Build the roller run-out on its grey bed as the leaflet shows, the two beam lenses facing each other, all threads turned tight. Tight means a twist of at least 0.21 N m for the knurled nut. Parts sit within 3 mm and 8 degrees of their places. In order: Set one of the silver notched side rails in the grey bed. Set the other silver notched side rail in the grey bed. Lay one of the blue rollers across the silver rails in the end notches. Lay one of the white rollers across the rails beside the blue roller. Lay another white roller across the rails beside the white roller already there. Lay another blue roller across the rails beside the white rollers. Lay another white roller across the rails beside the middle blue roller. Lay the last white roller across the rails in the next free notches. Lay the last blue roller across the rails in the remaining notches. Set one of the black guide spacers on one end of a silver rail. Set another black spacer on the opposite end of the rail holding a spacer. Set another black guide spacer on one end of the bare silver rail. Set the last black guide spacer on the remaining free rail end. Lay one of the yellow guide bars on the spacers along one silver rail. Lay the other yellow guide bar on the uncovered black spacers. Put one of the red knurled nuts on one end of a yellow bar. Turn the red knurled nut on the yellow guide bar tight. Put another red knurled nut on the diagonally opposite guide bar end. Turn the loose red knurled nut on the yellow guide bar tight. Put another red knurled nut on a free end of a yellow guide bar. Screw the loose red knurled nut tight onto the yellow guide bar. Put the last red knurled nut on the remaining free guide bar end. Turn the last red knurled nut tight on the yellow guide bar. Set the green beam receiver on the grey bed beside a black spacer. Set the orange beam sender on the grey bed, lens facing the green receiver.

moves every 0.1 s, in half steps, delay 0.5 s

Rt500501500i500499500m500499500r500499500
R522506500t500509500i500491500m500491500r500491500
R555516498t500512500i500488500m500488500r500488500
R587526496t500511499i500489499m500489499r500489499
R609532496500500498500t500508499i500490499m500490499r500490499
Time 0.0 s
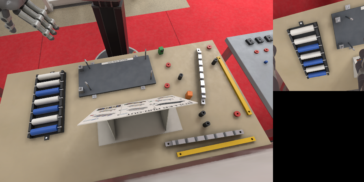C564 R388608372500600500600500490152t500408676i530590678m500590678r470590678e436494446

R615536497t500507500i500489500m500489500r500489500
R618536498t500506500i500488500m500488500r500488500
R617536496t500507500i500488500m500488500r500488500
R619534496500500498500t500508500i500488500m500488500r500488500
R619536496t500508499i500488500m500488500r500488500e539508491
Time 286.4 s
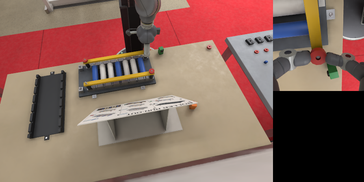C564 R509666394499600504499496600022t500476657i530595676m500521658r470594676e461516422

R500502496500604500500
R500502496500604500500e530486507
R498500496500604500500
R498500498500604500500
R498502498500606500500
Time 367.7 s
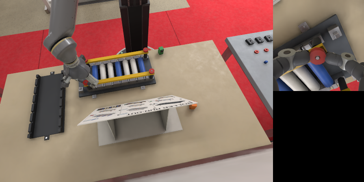C564 R430667341497600501411497546024t500474658i530595676m500521660r470595676e468532404

R500500500500604498500
R498498500500602498500
R498498500502568500500
R500498500500524502500
R498500502500504500500
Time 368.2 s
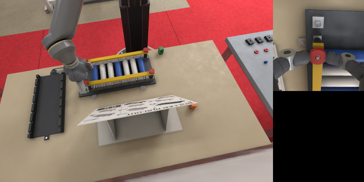C564 R431667341500600502503498600024t500474658i530595676m500521660r470594676e479536399

hold
Rt500506498m500492497
Rt500505498m500493497
R498498502500498500500t500502499m500497499
R498496502500492500500t500499500m500501500
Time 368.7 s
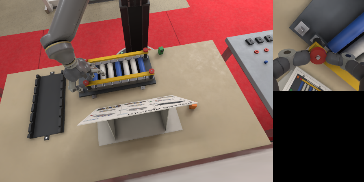C564 R431667341501600502560498580024t500474658i530595676m500522660r470594676e484538397

R498496502504458498500t500497500m500502500
R500498502508416496500t500496500m500503500
R500500500510396496500t500496500m500503500
R500498500508392498500
R500498500506394500500t500499500i500508496m500502500r500509496
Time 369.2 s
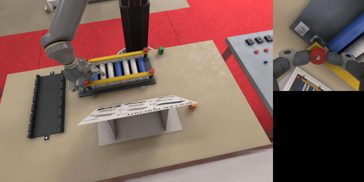C564 R431667341502600502560497580024t500475658i530595676m500522660r470594676e483538397

R500498500502394502500i500516491r500519490e479480517
R500500500500394500500i500517491r500520488
R498500500500396500500t500501500i500516490r500516489
R500500500500396500500i500513490r500513490
R502500500500394500500i500510492
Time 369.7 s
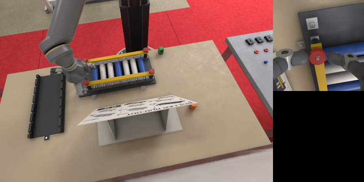C564 R430666341499600510489490599032t500470658i530595676m500526661r470594676e478538398

R498500500500396500500i500507494r500506495
R498500500500396500500i500504497
R500500500500394498500i500502498
R500498500500394498500e441490534
R500498498500396500500
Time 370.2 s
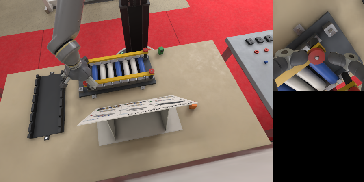C564 R430666341490599505410489541033t500470658i530617663m500527661r470619662e472532403

R500500500500400500500
R500500498500402498500
R500500500500404498500
R500500500500406500500e441516530
R502500500500406500500
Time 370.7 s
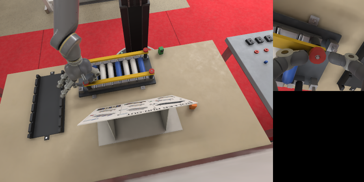C564 R430666340491599494418489443033t500471658i530624657m500527661r470624657e460528411

R500500500500408498500e443528526
R500500500500410498500
R500502500500408500500
R502502500504402504500
R502504500508402510500
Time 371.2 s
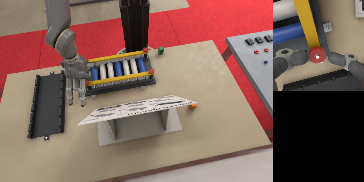C564 R430666340499599490499490401033t500471658i530624657m500527661r470624657e445530418

R502504500506436508500
R502500500502478504500
hold
hold
R502504500502506500500t500503500m500496499
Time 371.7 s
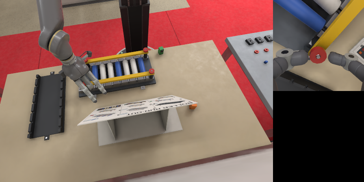C564 R431666340507600494578491438033t500471658i530624657m500527661r470624657e434538423

R500504500502508502500t500510500m500494499
R500502500500508502500t500510500
R500500500500516500500t500499500m500495500
R502500498500548500500t500500498i500500501m500495498r500499501e523488487
R502502498500582500500t500505495i500496504m500486493r500494505
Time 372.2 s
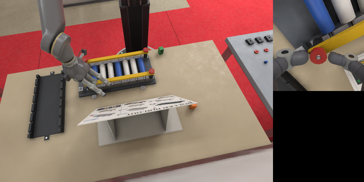C564 R431666340504600498593496463033t500471658i530624657m500527661r470624657e434539421

R500500500500598500500t500512493i500493506m500480488r500493506
R498500500500604500500t500514493i500493506m500480488r500492506
R498498500500604500500t500515494i500492506m500479489r500492506
R500496500500604500500t500514494i500492506r500492506
R500498500500606500500i500492506r500492505
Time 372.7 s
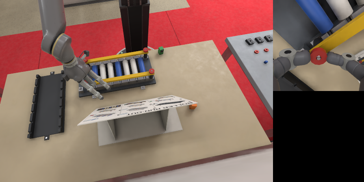C564 R430667340503600498583497444024t500475658i530625657m500522660r470624657e437538419

R498498498500606500500i500492505r500492505
R498498500500608500500i500492505r500492505
R498498500500608500500i500492505r500492505
R498498500500610500500i500492504r500492505e537498481
R498498500500610502500
